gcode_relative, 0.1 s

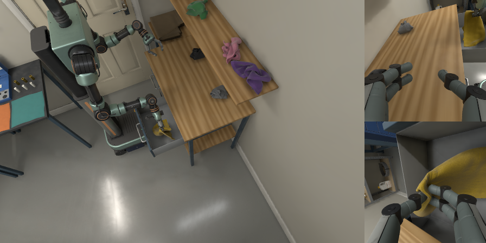R 330 -452 788, 1 -58 -81, 1 81 -58, 0, tips 0 -4 144, 12 13 145, -12 13 146. L 509 82 965, 35 -75 -56, -92 -17 -34, 44, tips 0 31 145, 12 -30 147, -12 -30 146. Base. Camera 320 -1109 2148, 11 43 -90, 93 -36 -6

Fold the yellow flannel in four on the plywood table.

T1 G91 G1 X0.5 Y5.8 Z12.9 A3.4 B-0.2 C-0.2 S0.0
T2 G91 G1 X0.1 Y0.6 Z2.1 A-0.2 B-0.3 C0.0 S44.4
